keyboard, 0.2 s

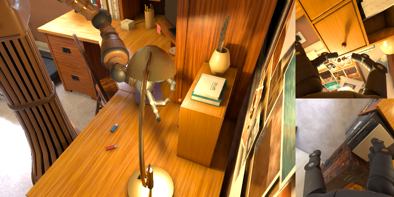R -693 461 160, 0 100 0, 94 0 33, 126, tips 0 -75 145, 23 74 147, 0 74 147, -23 74 147. L 71 547 626, 89 17 -43, 46 -49 74, 31, tips 0 25 129, 23 -103 129, 0 -23 131, -23 -103 129. Camera 816, -3 67 75, 100 4 0

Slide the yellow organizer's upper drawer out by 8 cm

L> d11 f5 s5 x1
